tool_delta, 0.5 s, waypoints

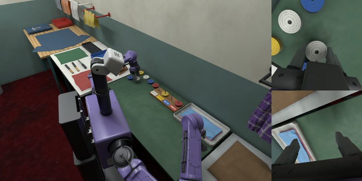R 281 773 519, 28 94 20, -85 34 -41, 93. L -16 847 1212, 19 98 -9, -40 0 -92, 52. Base. Camera 887, -2 63 78, 100 3 0

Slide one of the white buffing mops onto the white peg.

R499501501501500500500 L577526455500500500501 B500500500
